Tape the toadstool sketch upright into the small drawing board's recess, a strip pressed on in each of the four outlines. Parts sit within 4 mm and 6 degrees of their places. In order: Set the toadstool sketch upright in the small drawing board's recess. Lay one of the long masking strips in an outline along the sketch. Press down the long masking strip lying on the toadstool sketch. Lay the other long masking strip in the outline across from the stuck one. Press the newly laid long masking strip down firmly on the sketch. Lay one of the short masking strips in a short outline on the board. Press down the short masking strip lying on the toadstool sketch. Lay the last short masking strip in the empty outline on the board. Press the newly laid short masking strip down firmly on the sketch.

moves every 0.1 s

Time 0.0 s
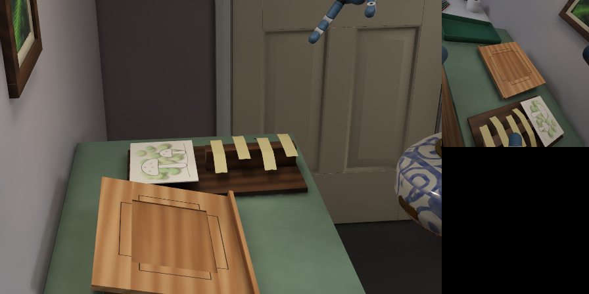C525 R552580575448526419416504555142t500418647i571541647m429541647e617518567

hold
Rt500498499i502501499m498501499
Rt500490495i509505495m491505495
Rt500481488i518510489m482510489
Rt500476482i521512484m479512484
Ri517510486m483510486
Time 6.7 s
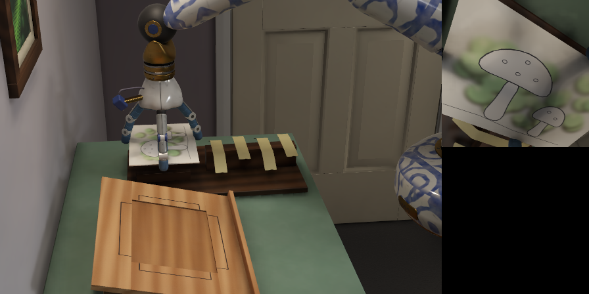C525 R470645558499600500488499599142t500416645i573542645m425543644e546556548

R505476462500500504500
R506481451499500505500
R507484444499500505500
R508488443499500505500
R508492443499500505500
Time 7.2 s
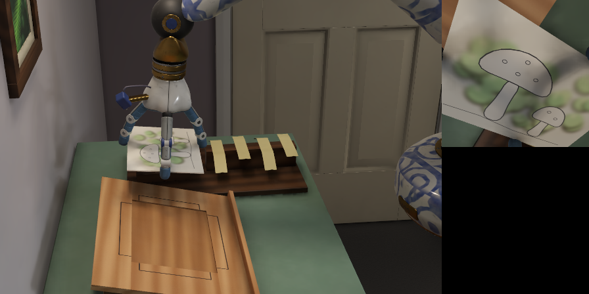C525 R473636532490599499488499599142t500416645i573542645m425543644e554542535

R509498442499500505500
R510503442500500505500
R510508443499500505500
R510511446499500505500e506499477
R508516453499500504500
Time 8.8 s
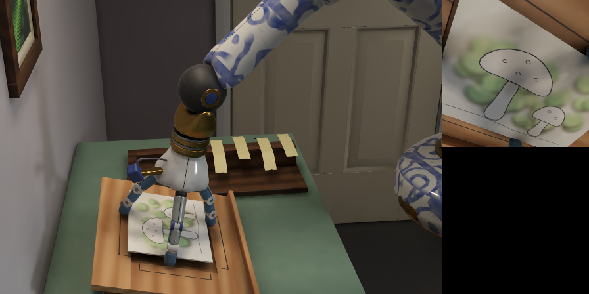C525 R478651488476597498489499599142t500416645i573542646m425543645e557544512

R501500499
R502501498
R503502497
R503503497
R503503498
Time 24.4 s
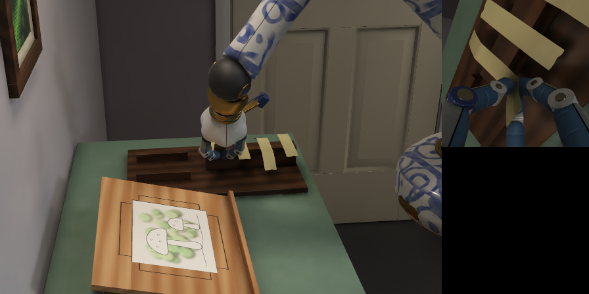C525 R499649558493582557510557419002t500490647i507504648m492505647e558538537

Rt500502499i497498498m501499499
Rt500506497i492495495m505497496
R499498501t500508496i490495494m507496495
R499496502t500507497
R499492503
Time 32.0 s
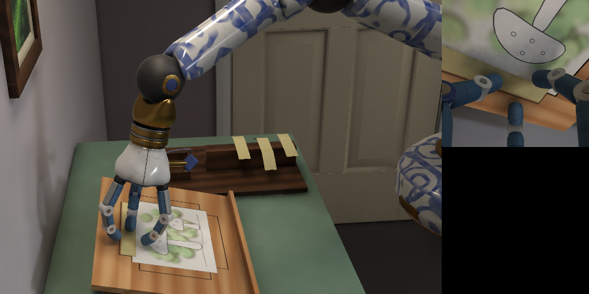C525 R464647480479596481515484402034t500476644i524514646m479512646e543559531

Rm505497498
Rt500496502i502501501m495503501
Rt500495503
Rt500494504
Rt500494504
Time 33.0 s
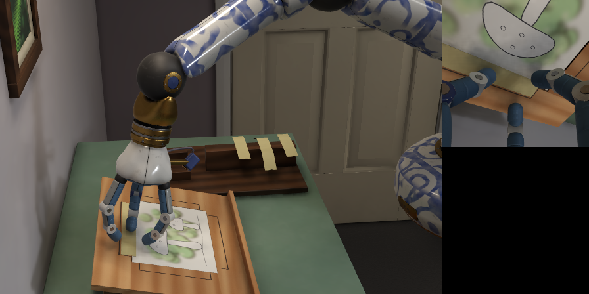C525 R465645477479596481516484403042t500468649i524514647m476514647e544558529

R504498467t500503498
R503504471t500505498
R501508483
R498509495
R497506507e498504508
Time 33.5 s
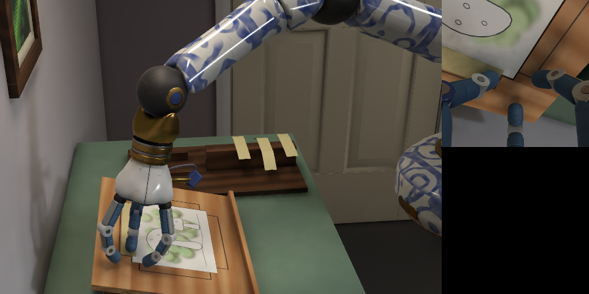C525 R466646465479596481515484403039t500473646i524514647m476514647e543561521

R497504516
R497503522t500496501
R497502523t500493502
R496502522t500492503
R497503521t500492503
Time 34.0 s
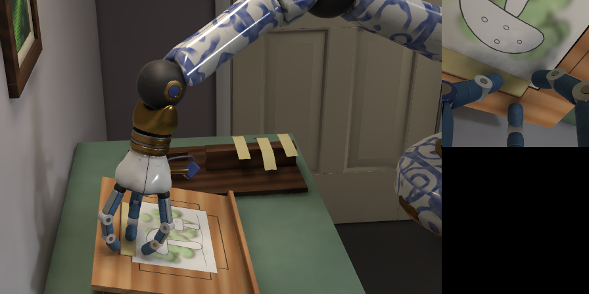C525 R465647474479596481516484403036t500477645i524514647m476514647e543560528

R497503522t500491503
R496503523t500490504
R496503523t500489504
R497503522t500488504
R497504522t500487504
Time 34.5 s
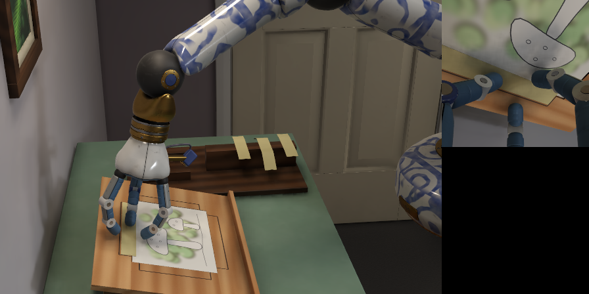C525 R464646485479596481516484403037t500476645i524514647m476514647e544558535

R497504522t500487503
R497504522t500486504
R496505523t500486504
R496505523
R496505522t500486503
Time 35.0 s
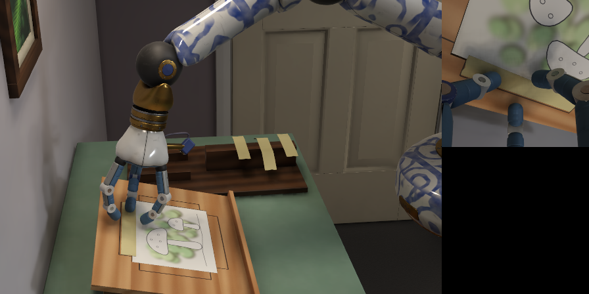C525 R462646496479596481516484403038t500474646i524514647m476514647e544558541

R498505514t500485503
hold
R499505503t500485504
hold
hold
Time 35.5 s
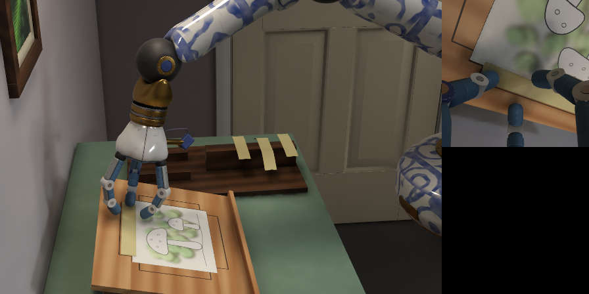C525 R462646499479596481516484403040t500472646i524514647m476514647e544558543

R500502503
R502498504500500500500
R507491507501500501500
R515485512503500503500t500494501
R526481521506501506500t500508498
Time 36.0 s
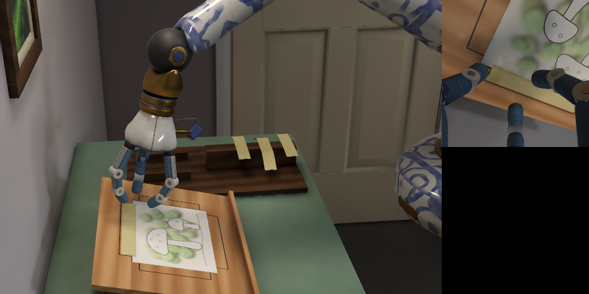C525 R465642503476596483516487402048t500459650i524514647m476514647e548551545

R535482529509502508500t500512497
R542485536512503509500t500511498
R546488540514503510500t500506499
R547490542515503508500
R547492543516504505500
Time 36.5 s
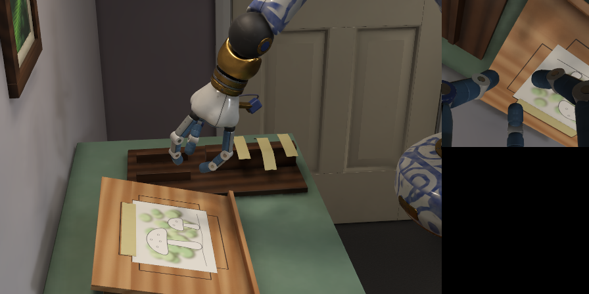C525 R489634526458591508511514402039t500472647i524514647m476514647e572526540

R546496542517505498500
R546499542519506491500e519489494
R545502544520506486500
R544504543520507483500
R539508538519507483500
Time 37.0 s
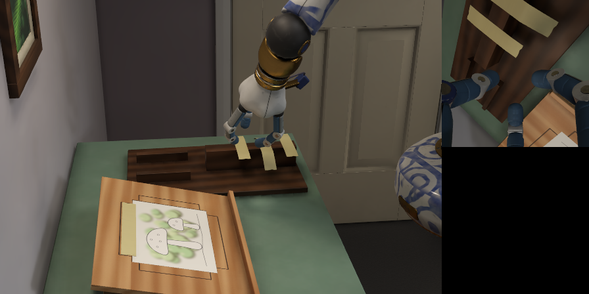C525 R514635550478588542507545411039t500472647i524514647m476514647e582520536

R533512534517506485500
R524516526512504489500
R514517517507503493500
R506515509504501496500
R501511504
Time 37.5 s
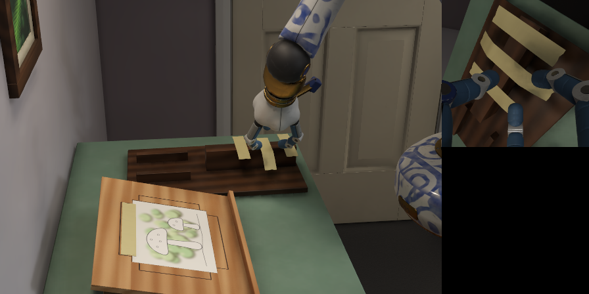C525 R524642560493582556510557418039t500472647i524514647m476514647e575524535

R500505501
R500501500
hold
hold
R500508505500501500500
R499515510
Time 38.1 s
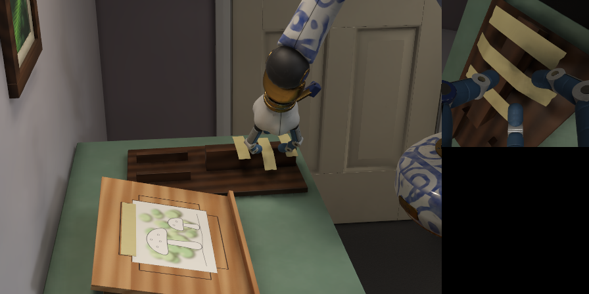C525 R524646562494582557509557418039t500472647i524514647m476514647e572525535

R499517510
R500513506t500503500i498498500m502499500
R500509502t500504499i496498499m504497499
R499504501t500502500i498499500m502499500
R500501501
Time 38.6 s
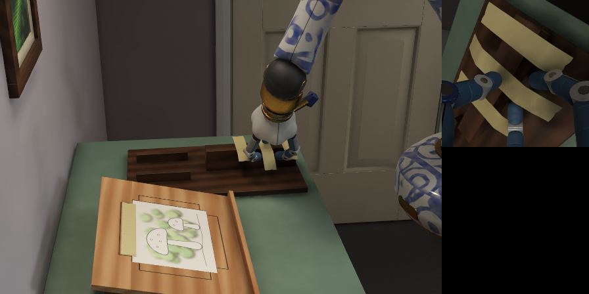C525 R523651565494582557509557418034t500475647i522513646m479512647e568529536

hold
hold
Rt500503500i498499500m502499500
Rt500504499i497498499m504498499
Rt500506497i493496497m508495497
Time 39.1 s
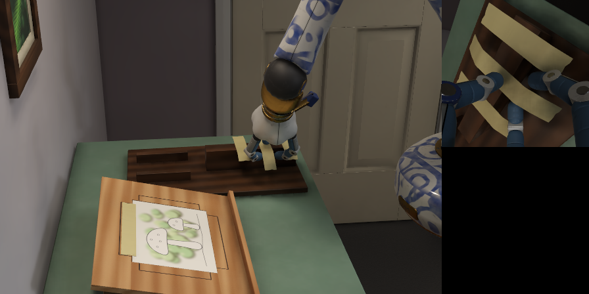C525 R524651565494582557509557418029t500478646i520512646m481511646e568529536

Rt500501500i499499500m501499500
Rt500501501i500500501m501499501
R500499499t500499501i501500501m500500501
R500498498t500504498i495497498m505497498
R500496497t500504500i497498500m503499500
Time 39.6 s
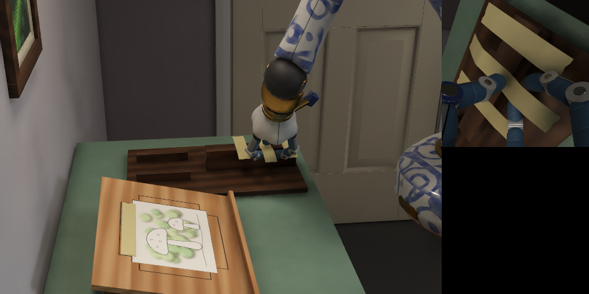C525 R524651564494582557509557418021t500481645i516509645m485509645e568529536

R501496496i497499501m503498501
R501497495t500502501i499499501m502499501
R500497495t500504500i497498500m504498500
R500498495t500505500i496498500m505497500
R500499496i496498500
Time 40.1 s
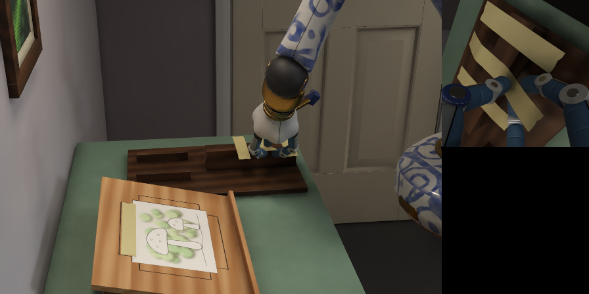C525 R524649562494582557509557418011t500487646i513507646m489506647e569528535

R500499498t500504500i496498500m504497500
R500499499t500505500i496498500m505497500
Ri496498500m505497500
Rt500499500i496498500
Rt500499500i496497500
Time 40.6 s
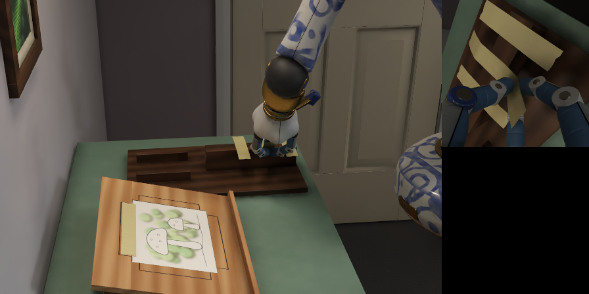C525 R524649561494582557509557418002t500489647i508505647m494504648e569528535

Ri496497500m503498499
Rt500503499i498499499m504497498
R500499501t500507497i494497496m509495495
R500496502i493497495m510495494
R500492503t500507497
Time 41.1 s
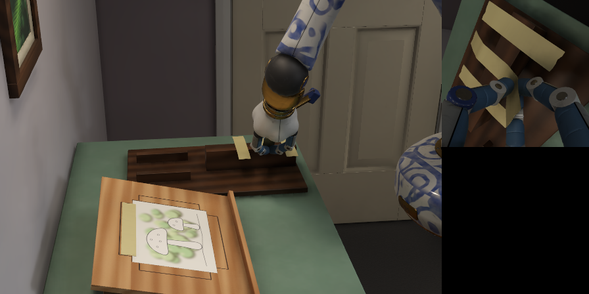C525 R524648562493582557510557418000t500490647i507503646m494503648e570527535

R500487505i493497496
R500480508
R499473510
R499466510
R499460509
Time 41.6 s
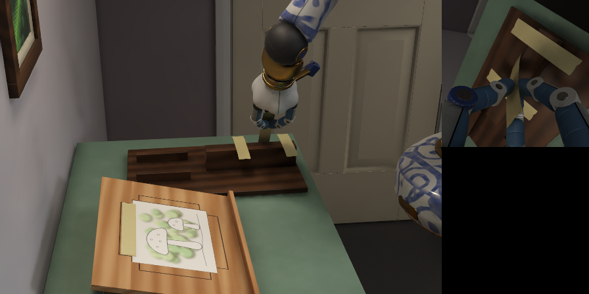C525 R523634566493582556509557418000t500491647i507504646m495503647e579521537

R497458504499500501500
R493460496498500502500
R486467483496499503500
R480478471493499505500
R476490463491499507500
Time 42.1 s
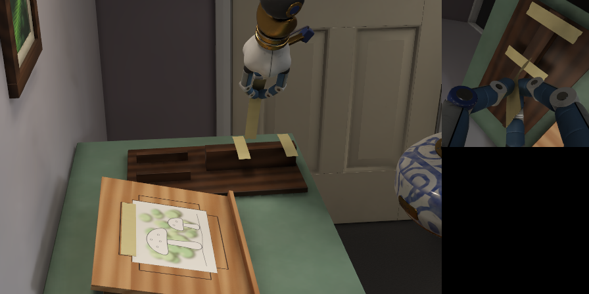C525 R516617557487586549507550414000t500491647i507504646m495503647e591516536

R474500458490499507500
R474507458490499507500
R476511461491499507500
R481514465492499506500
R486515470494499504500
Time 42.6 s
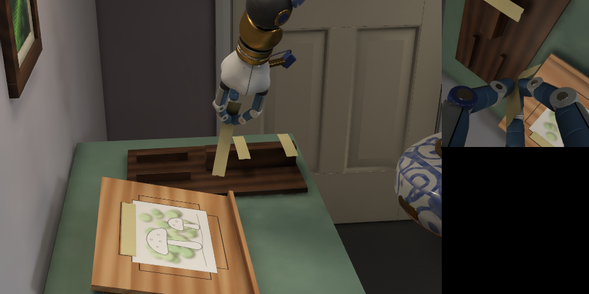C525 R504622536476591535503536407000t500491647i507504646m495503647e584519534

R490514474496499503500
R494513476498499502500
R498513476
R499514473e488507493
R500514468
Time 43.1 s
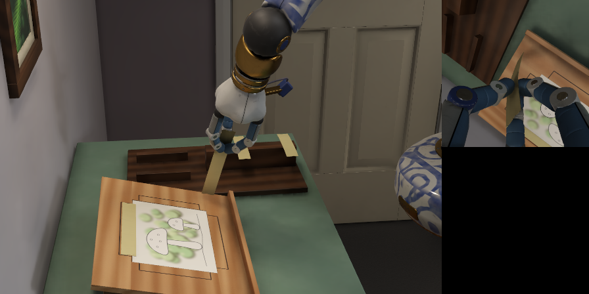C525 R502629521474591532503534406000t500491647i507504646m495503647e577522530

R501513465
R501511464
R502509466
R502506471
R502503478
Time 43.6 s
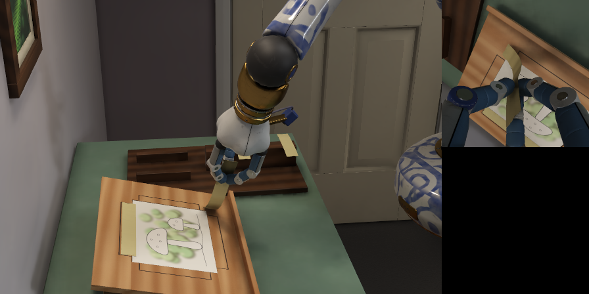C525 R503634503474591533503534406000t500491647i507504646m495503647e571527522

R501502486
R500501492
R501500496
hold
hold
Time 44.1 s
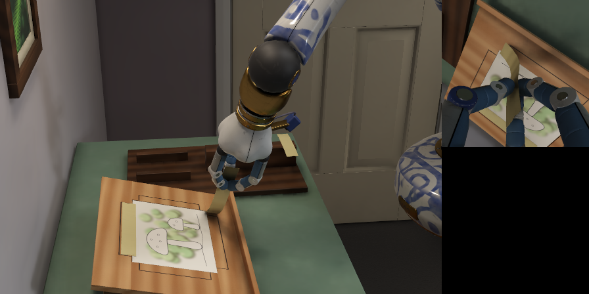C525 R503635500474591532503534406000t500491647i507504646m495503647e571528520

hold
R501500494497499500500
R501501489495499500500
R501503490495499500500
R500506492495499499500
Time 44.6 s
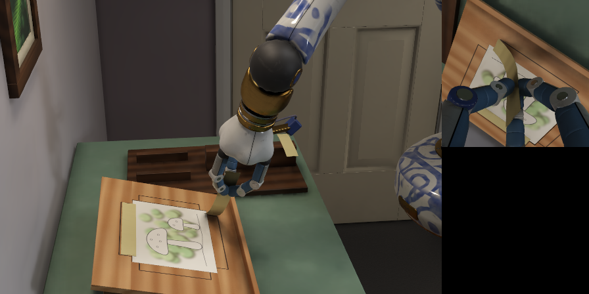C525 R503636496474593526505528404000t500491647i507504646m495503647e571528520

R498510492492498499500
R497513491490497499500
R498515492489497499500
R497515492488497499500
R497515492488497499500
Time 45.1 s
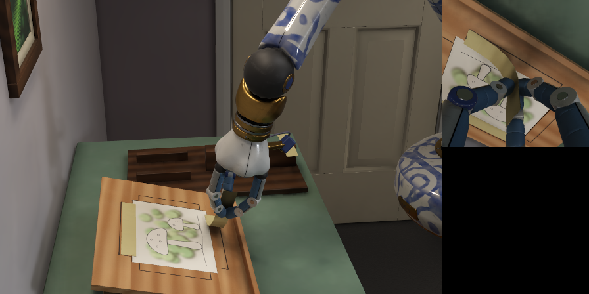C525 R502643491475596509509511401000t500491647i507504646m495503647e567530524

R497516493488497499500
R497516493488497498500
R497514494489497498500
R498508496
hold
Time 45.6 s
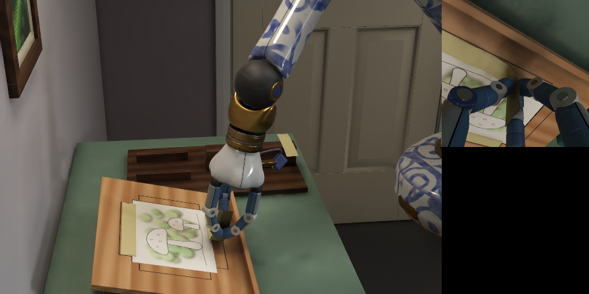C525 R501650487478597490514493401000t500491647i507504646m495503647e562534531

R501500500
hold
R500501500499500500500
R500507497495499502500
R499513494492498503500
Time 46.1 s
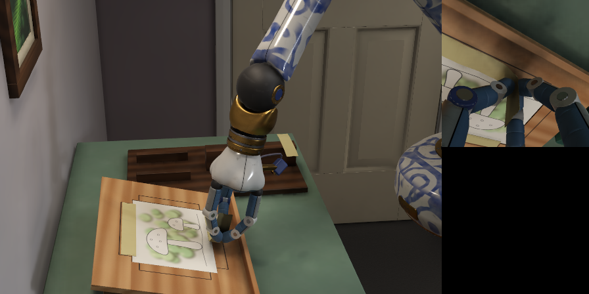C525 R500652486476596485515488402000t500491647i507504646m495503647e561534532

R499513495494498501500
R499510496
R499507498
R499506498t500504498i495497497m507495496
R500505499t500501500i498499499m503498499
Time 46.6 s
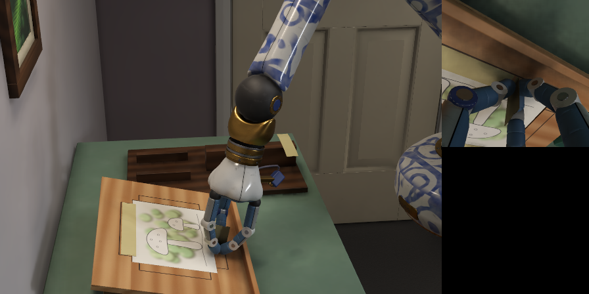C525 R500656485476595481516485402000t500492646i507505647m494504648e558537533

R500504499t500499501i501500500m499500500
Rt500498501
Rt500497500i502500499m498501499
Rt500496500i502500499m497501499
Rt500492501i505502499m493503499
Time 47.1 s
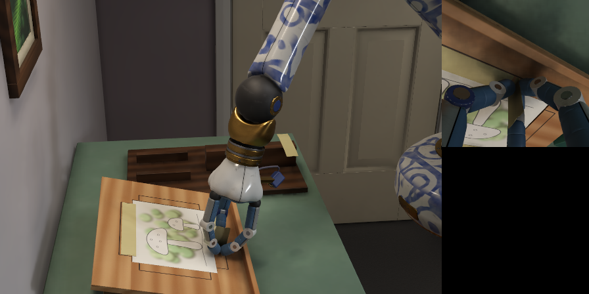C525 R500656485476595481517485403003t500491644i509506646m493505647e558537533

Rt500484502i511505500m485507499
Rt500475502i518509500m478510499
Rt500473503i518509500m477510499
Rt500473504i515508500m477510500
Rt500477505i507503501m480509501
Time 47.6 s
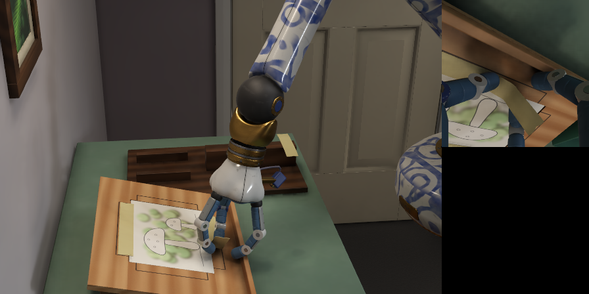C525 R500656484476595481517485403042t500471643i525515644m474515644e558537533

Rt500493504i502500502m493502503
Rt500498503m503499502
Rt500499503i499499502m508496502
Rt500500502i498498501m503499501
Rt500500502m504498500
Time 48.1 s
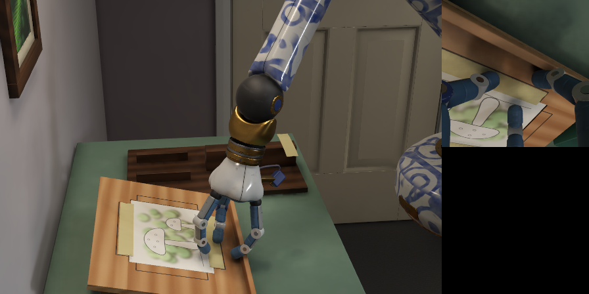C525 R500656485476595482516486402040t500473645i524514647m474515647e558537533

Rt500501502i499499500m503498500
Rt500499501i495497498m505497499
Rt500502500i492496497m508496498
Rt500502500
Rm505497498
